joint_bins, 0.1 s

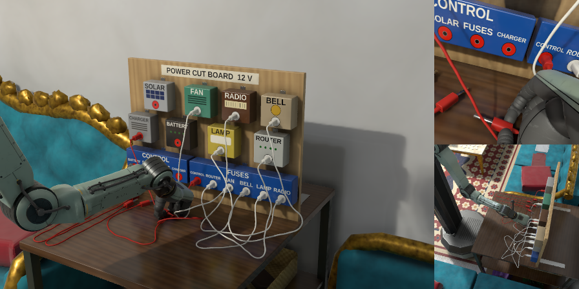R joints 16 15 79 26 -57 -6, 691 -50 -1, 9 37 -93, 99 -17 3, 0, tips 24 41 128, 24 69 131, 8 52 80, -13 49 72. Torso joints 645. Base. Camera -471 -949 694, 81 50 -31, 52 -85 -1

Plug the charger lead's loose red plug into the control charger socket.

128 128 129 128 127 129 1 128 128 128 128 128 128 128 128 128 128 128 128 128 128 128 128
